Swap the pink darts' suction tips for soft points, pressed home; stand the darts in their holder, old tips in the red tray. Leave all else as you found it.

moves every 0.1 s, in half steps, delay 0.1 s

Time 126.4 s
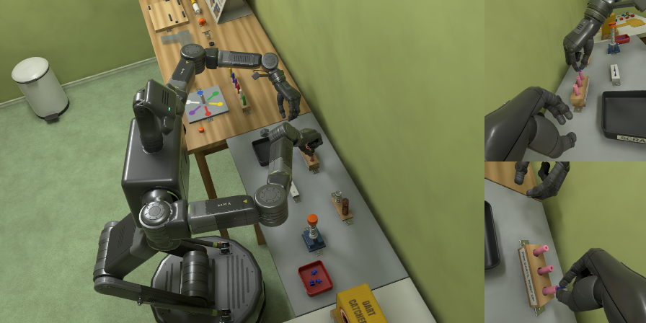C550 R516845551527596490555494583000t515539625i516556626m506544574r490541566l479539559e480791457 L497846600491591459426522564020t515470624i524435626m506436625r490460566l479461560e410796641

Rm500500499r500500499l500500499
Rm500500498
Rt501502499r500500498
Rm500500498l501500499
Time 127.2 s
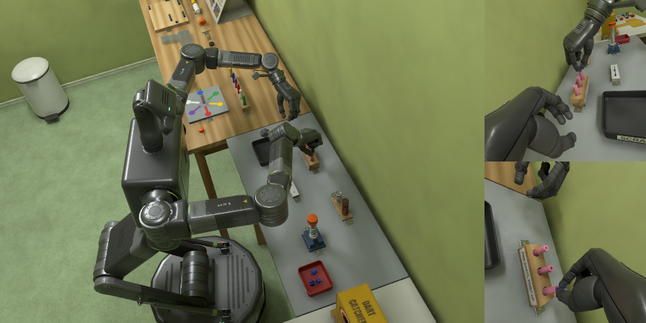C550 R516845551526596490555494583000t515539624i516555626m506544571r490541564l479539558e480791457 L497846600491591459426522564020t515470624i524435626m506436625r490460566l479461560e410796641

R498498498
R498500498
R498502498
R498502498
hold
R498500498
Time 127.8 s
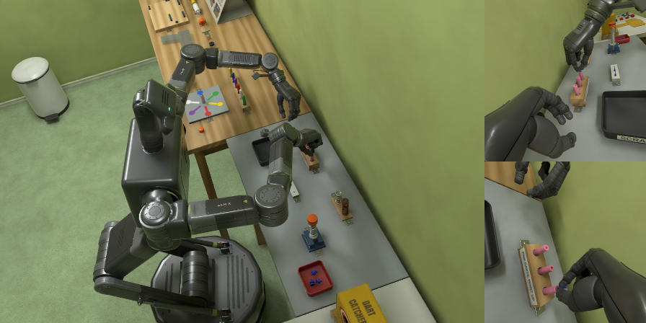C550 R516845551527596490555493583000t515539624i516555626m506544571r490541564l479539558e480791457 L497846600491591459426522564020t515470624i524435626m506436625r490460566l479461560e410796641

hold
hold
R498500498t500504499i501496499m500500499r500500499l500500499
R498502498m500500498r500500498l500500498
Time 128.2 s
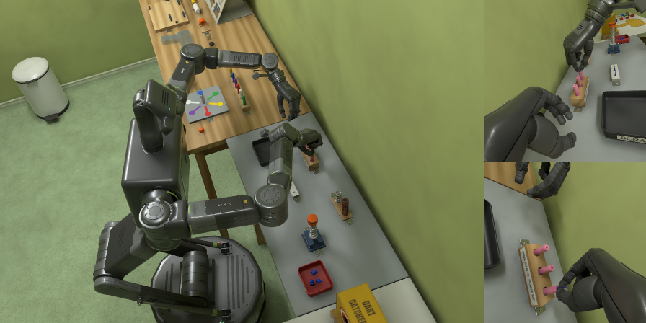C550 R516846551527596490555494583000t515539624i516555626m506544571r490541564l479539558e480791457 L497846600491591459426522564020t515470624i524435626m506436625r490460566l479461560e410796641

hold
Rm500500498r500501498l500501498
hold
hold
Rt500502499i500498499
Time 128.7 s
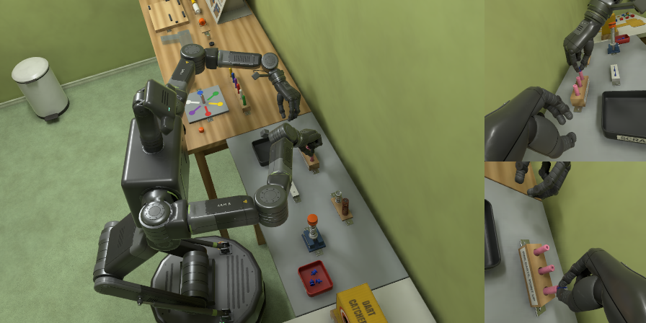C550 R516846551527596490555493583000t515540624i517554626m506544569r491541561l479540555e480792457 L497846600491591459426522564020t515470624i524435626m506436625r490460566l479461560e410796641

Rt501500500i499500500m500500501r500499501l500499501
Rt500499500i500501500
Rt500498500i500502500
Rt500497500i500502500
Rt500497500i500503500
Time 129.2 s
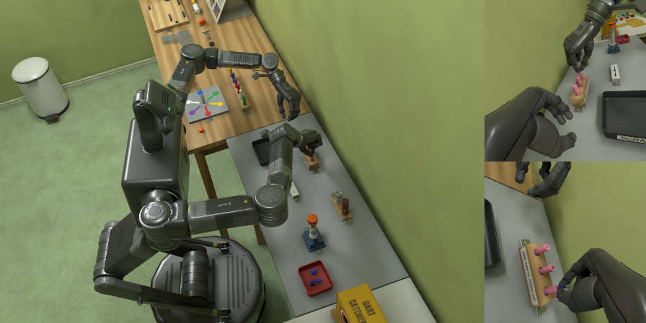C550 R516846551527596490555494583000t515538624i516556626m506544570r491540562l478539556e480792457 L497846600491591459426522564020t515470624i524435626m506436625r490460566l479461560e410796641

Rt500495500i499506500m500500502r500500501l500500501
Rr500500502l500500502
Ri499503500m500500502
Rm500500502r500500502l500500502
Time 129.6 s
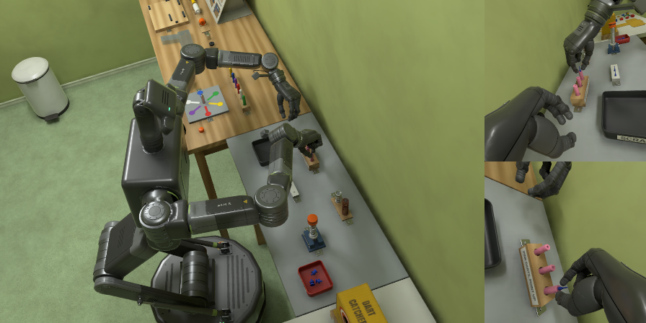C550 R516846551526596490555494583004t514534624i516561626m506544571r491540563l478539557e480792457 L497846600491591459426522564020t515470624i524435626m506436625r490460566l479461560e410796641

R498486498m500500502r499500502
R498466498
R484458493m500500501l501500501
R457468486r500500501
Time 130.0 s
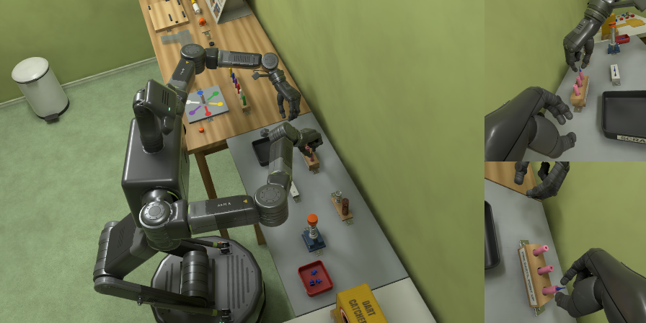C550 R516844551526596490555494583005t515533624i515561626m506544573r490540565l478539559e480790456 L497846600491591459426522564020t515470624i524435626m506436625r490460566l479461560e410796641

R429488474502498500500
R410500464
R404510451
R407516443
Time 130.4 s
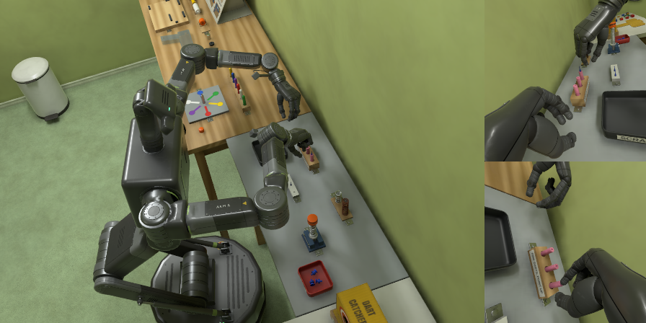C550 R505841547527596491554493584005t515533624i515561626m506544574r490540566l479539559e481788451 L497846600491591459426522564020t515470624i524435626m506436625r490460566l479461560e410796641

R427522430
R458526418
R492530422
R521534445
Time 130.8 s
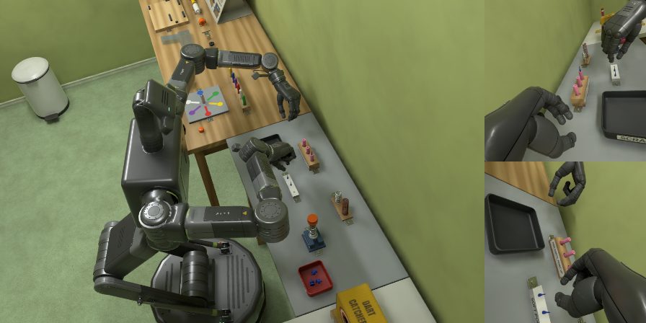C550 R491844534527596491554492584005t515533624i515561626m506544574r490540566l479539559e480789440 L497846600491591459426522564020t515470624i524435626m506436625r490460566l479461560e410796641

R529536473
R520538491
R504530498
R498516498
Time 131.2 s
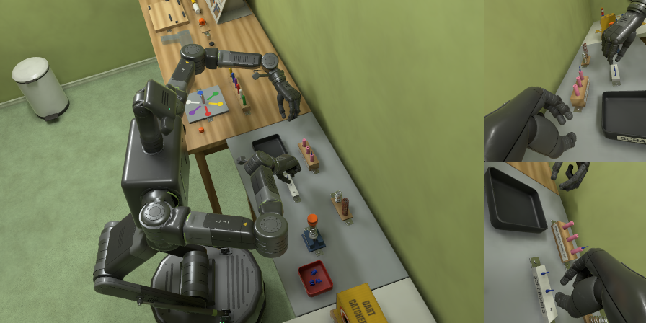C550 R495852527527596491554493584005t515533624i515561626m506544574r490540566l479539559e479793433 L497846600491591459426522564020t515470624i524435626m506436625r490460566l479461560e410796641

R498502498
hold
hold
R498506498
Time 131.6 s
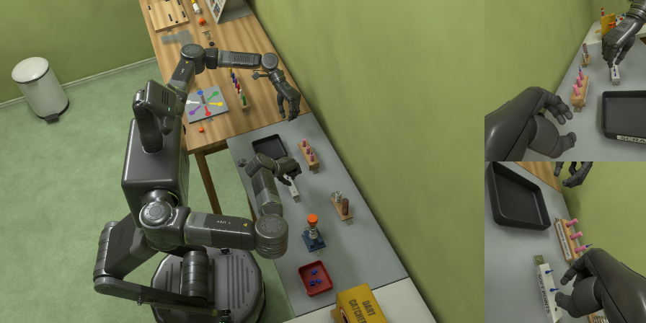C550 R495854527527596491554493584005t515533624i515561626m506544574r490540566l479539559e479795433 L497846600491591459426522564020t515470624i524435626m506436625r490460566l479461560e410796641

R498514500
R498520500500502500500
R498518498
R498510498
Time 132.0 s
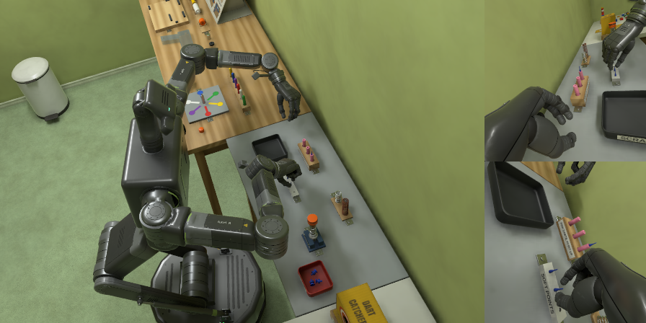C550 R495857527526596491555493583005t515533624i515561626m506544574r490540566l479539559e479796433 L497846600491591459426522564020t515470624i524435626m506436625r490460566l479461560e410796641

hold
hold
Rt501502501i501496500
Rt501504500i501494500
Rt501505500i501494500
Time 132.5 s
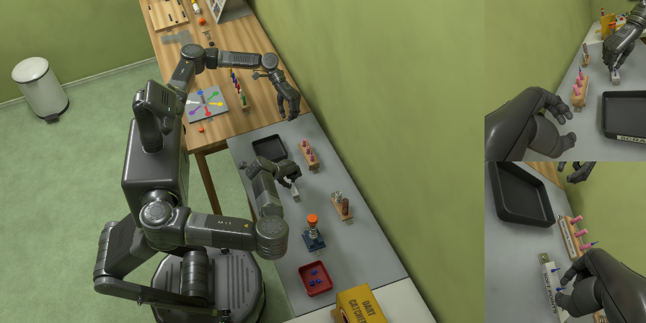C550 R495858527526596491555493583004t515533625i516560626m506544574r490540566l479539559e479797434 L497846600491591459426522564020t515470624i524435626m506436625r490460566l479461560e410796641

Rt500507500i500494500
Ri500494500
Rt500507499
Ri501495498
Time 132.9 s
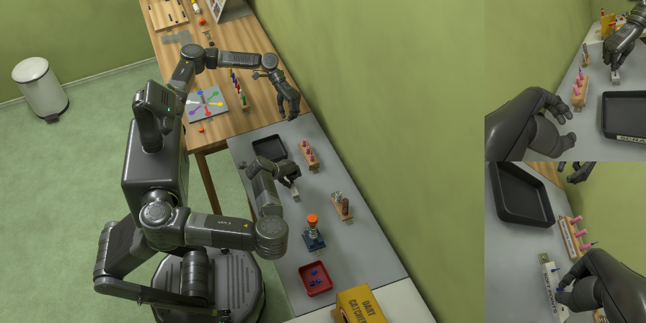C550 R495858527526596490555493583000t515535626i516553626m506544574r490540566l479539559e479797434 L497846600491591459426522564020t515470624i524435626m506436625r490460566l479461560e410796641

Rt501506498i501496499m500500499r500500499l500500499
Rm500500498r500500498
Rl500500498
hold
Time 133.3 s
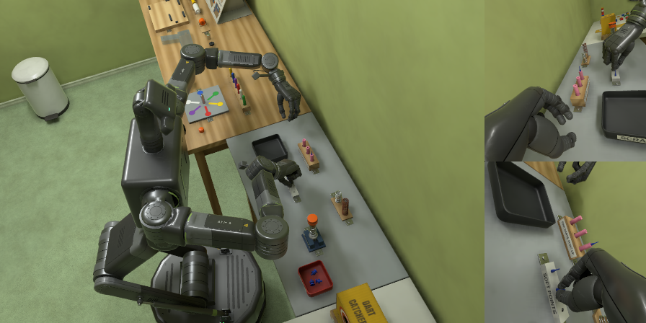C550 R495858527526596491555493583000t514538625i517552626m506544573r490540565l479539559e479797434 L497846600491591459426522564020t515470624i524435626m506436625r490460566l479461560e410796641

hold
R498488498
R498474498
R500452500e502478500
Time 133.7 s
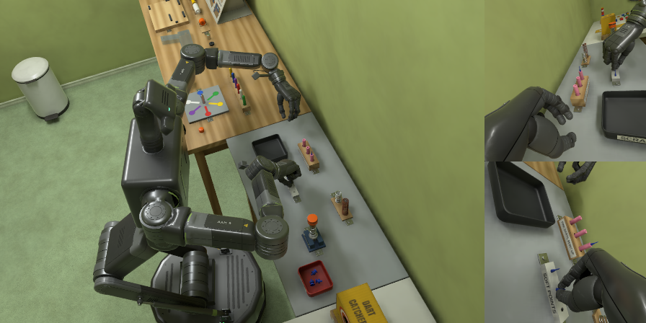C550 R495857527526596491555493583000t515538625i517552626m506544572r490540564l479539558e479797434 L497846600491591459426522564020t515470624i524435626m506436625r490460566l479461560e410796641

R502440506
R517442531
R533450562
R546462584
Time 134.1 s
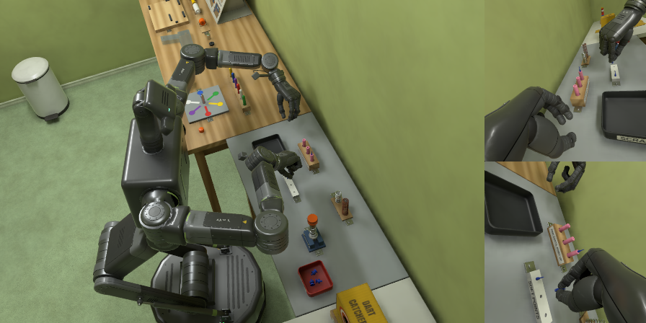C550 R497847531526596491555493583000t515538625i517552626m506544572r490540564l479539558e479792435 L497846600491591459426522564020t515470624i524435626m506436625r490460566l479461560e410796641

R550470591
R552474593500500498500
R552476591
R546480580
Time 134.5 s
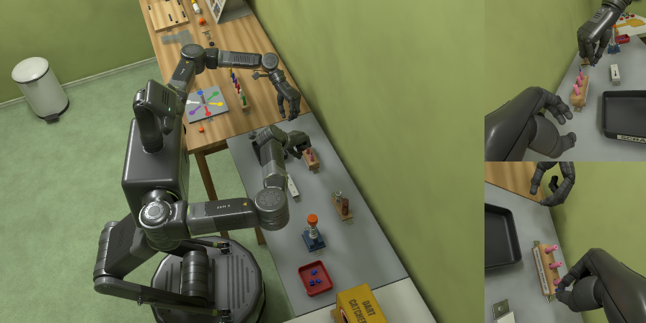C550 R507842549526596490555494583000t515538625i517552626m506544572r490540564l479539558e481788451 L497846600491591459426522564020t515470624i524435626m506436625r490460566l479461560e410796641

R537488564
R522504539
R509520516
hold
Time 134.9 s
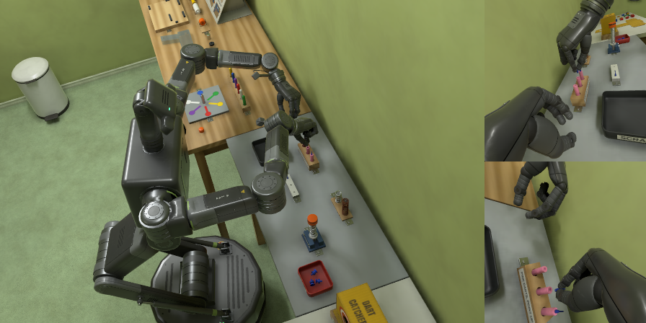C550 R513841560527596490555494583000t515538625i517552626m506544572r490540564l479539558e479788465 L497846600491591459426522564020t515470624i524435626m506436625r490460566l479461560e410796641

R498508496
hold
hold
hold
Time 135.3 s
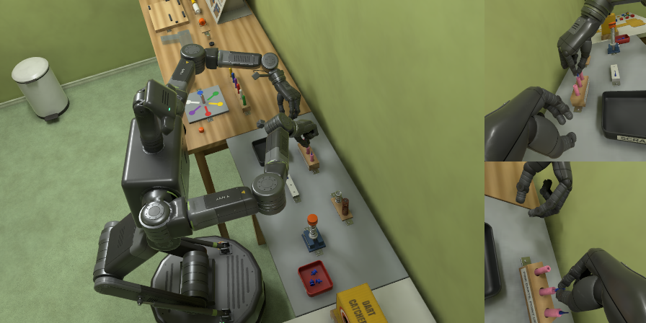C550 R513843560527596490555493583000t515538625i517552626m506544572r490540564l479539558e479790466 L497846600491591459426522564020t515470624i524435626m506436625r490460566l479461560e410796641

R500500498
R500504498
hold
hold
R498498498
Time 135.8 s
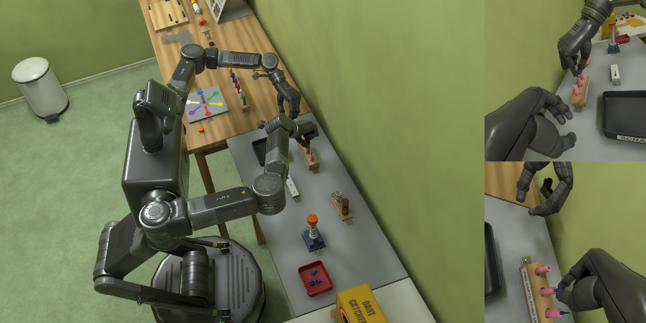C550 R514844560527596490555493583000t515538625i517552626m506544572r490540564l479539558e479790466 L497846600491591459426522564020t515470624i524435626m506436625r490460566l479461560e410796641

hold
R498500498
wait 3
R498498498
hold
hold
R498498498
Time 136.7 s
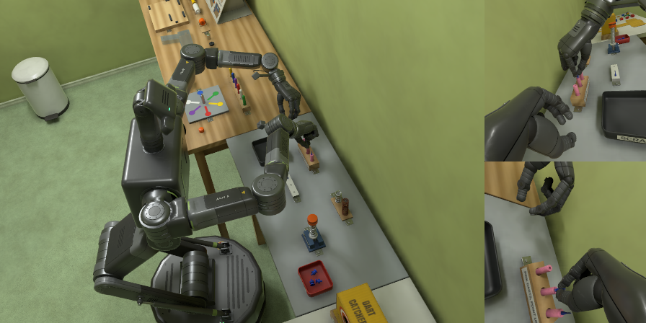C550 R514844560527596490555493583000t515538625i517552626m506544572r490540564l479539558e479790466 L497846600491591459426522564020t515470624i524435626m506436625r490460566l479461560e410796641

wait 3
R498498498
R498500498
hold
hold
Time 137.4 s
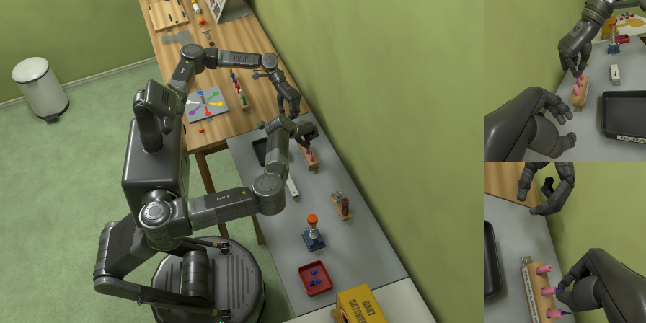C550 R514845560527596490555493583000t515538625i517552626m506544572r490540564l479539558e479790466 L497846600491591459426522564020t515470624i524435626m506436625r490460566l479461560e410796641

hold
R498498498i500495498m500500499r500501499e500512504
R498500498t501506499i500494498m500500498r500501498l500500499e500520504
R498504498i501494498l500501498e498526502
R498504498m500500498r500500498e498522502
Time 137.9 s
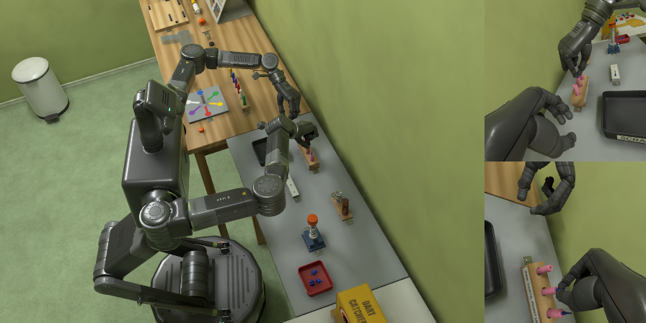C550 R514845560527596490555493583000t515538625i517552626m506544571r490541563l479539557e479792466 L497846600491591459426522564020t515470624i524435626m506436625r490460566l479461560e410796641

Rt502506498m500500498
hold
hold
hold
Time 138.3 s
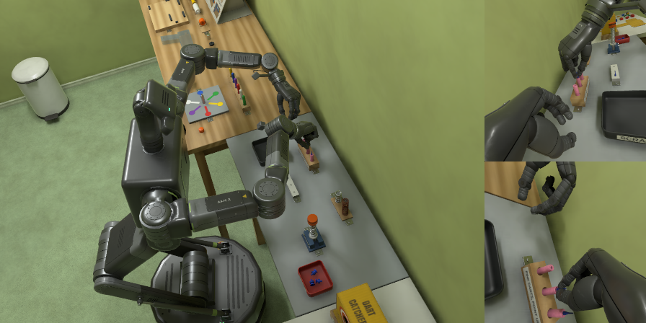C550 R514845560527596490555493583000t514538625i517552626m507544569r490541561l478540556e479795466 L497846600491591459426522564020t515470624i524435626m506436625r490460566l479461560e410796641

Rt501504499i500495498
Rt500501500i500498500
Rt500499500i500501500
Rt500499500i500501500
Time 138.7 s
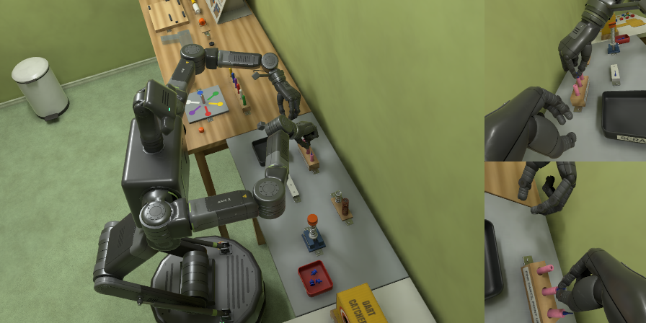C550 R514846560527596490555493583000t514538625i517552626m507544568r490541561l478540556e479795466 L497846600491591459426522564020t515470624i524435626m506436625r490460566l479461560e410796641

Rt500498500i500502500
Rt501498500i500503500
Rt501495500i500507500m500500501r500500501l500500501
Rt501494500i499507500m500500503r500500502l500500502
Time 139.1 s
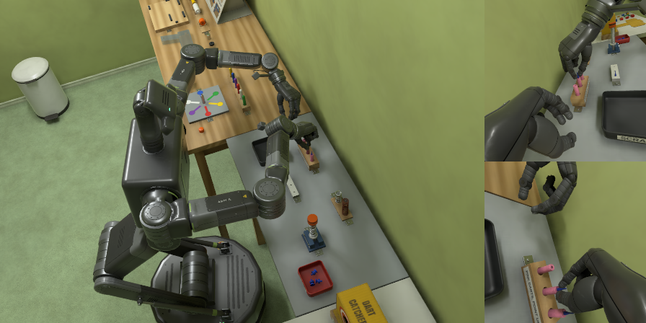C550 R514846560527596490555493583000t514536625i517554626m507544568r490541561l478540556e479795466 L497846600491591459426522564020t515470624i524435626m506436625r490460566l479461560e410796641

Rt501497500m500499503
Rt500500499m500499503r500500502
R498494498m500500502r500500502l500500501
R498476498m500500502r500500502
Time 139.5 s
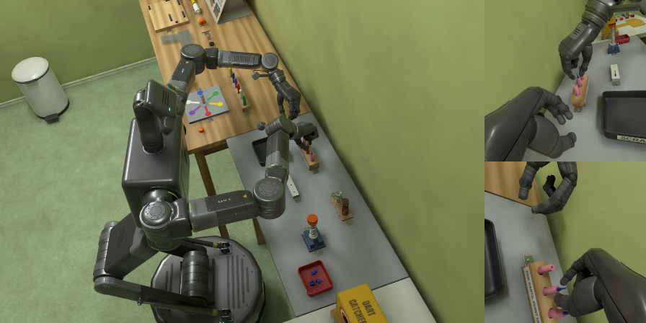C550 R514846560527596490555493583006t515531625i516561626m507543572r490541563l478540557e479795465 L497846600491591459426522564020t515470624i524435626m506436625r490460566l479461560e410796641

R496456496
R485442483m500500501r500500501l501499501
R472442467
R453458444
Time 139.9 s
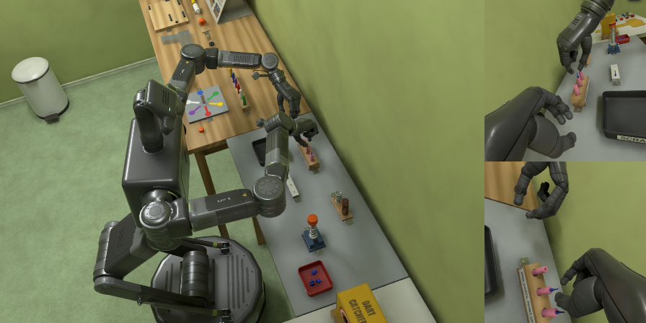C550 R513840560527596490555493583005t515532624i516561626m507543574r490541565l478540558e479791464 L497846600491591459426522564020t515470624i524435626m506436625r490460566l479461560e410796641

R438476425l500500501
R428494414
R428508416e502508426
R441538429e499530442
